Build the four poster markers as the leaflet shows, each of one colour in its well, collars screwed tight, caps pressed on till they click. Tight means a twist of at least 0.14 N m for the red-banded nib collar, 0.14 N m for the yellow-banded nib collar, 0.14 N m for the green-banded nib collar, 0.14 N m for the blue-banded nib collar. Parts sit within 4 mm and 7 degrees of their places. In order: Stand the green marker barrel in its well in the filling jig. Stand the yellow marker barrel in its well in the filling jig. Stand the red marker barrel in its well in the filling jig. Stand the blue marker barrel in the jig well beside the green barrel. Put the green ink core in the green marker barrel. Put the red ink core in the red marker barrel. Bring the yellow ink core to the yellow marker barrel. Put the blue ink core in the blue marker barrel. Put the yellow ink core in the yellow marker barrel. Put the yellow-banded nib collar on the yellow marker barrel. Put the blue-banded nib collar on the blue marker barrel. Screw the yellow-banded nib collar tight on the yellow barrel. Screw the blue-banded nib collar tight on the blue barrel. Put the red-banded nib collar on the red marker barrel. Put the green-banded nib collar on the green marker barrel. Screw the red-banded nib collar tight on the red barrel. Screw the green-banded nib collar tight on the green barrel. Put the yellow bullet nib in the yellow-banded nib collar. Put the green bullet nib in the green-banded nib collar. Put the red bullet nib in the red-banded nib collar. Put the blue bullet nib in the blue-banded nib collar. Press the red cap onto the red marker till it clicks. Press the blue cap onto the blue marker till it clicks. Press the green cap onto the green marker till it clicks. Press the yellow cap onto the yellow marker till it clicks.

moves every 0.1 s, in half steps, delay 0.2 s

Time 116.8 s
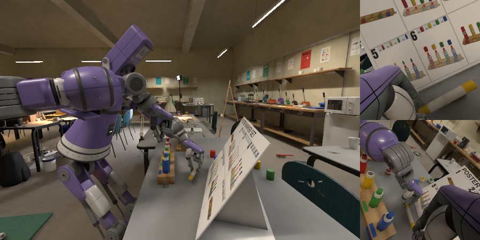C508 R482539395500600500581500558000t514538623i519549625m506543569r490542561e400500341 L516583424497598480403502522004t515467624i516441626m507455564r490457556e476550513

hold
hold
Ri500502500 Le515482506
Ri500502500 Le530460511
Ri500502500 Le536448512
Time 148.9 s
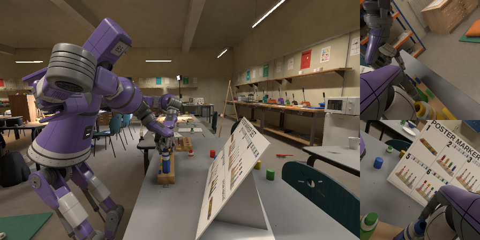C508 R483558412500600500597500474013t514528624i516569625m506544563r490542556e434483351 L481558453500600500524500597015t517475624i516434625m507455563r490457556e458511542

R500500502498526500500e516530513 L500500500500526500500e507500491
R500500502500520500500t504515495m500501500r500501500 L500500500500528500500
R500500500e504518501 L502500500502530500500
Re499506496 L502500500502532500500
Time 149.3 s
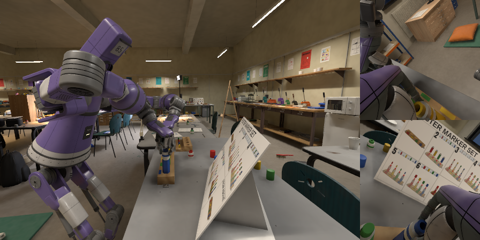C508 R483558413500600500590500456013t514528624i516569625m506545563r490542556e438486355 L481558453500600500543500590015t517475624i516434625m507455563r490457556e460511538

L502500500500532500500
L500500500500532500500
L500500500500532500500
L502500500502550500500
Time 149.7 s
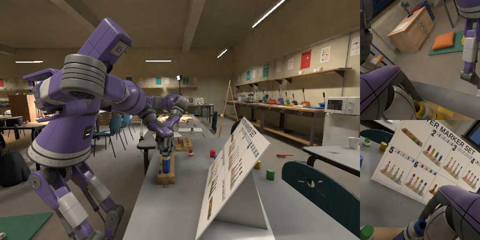C508 R483558413500600500589500454014t515528624i516568625m506545563r490543556e439488355 L482558453500600500563500578015t517475624i516434625m507455563r490457556e463512533

L502502500502576502500t498484496e527494433
L502502498502592502500
L502500498502594500500
L500500500502566500500
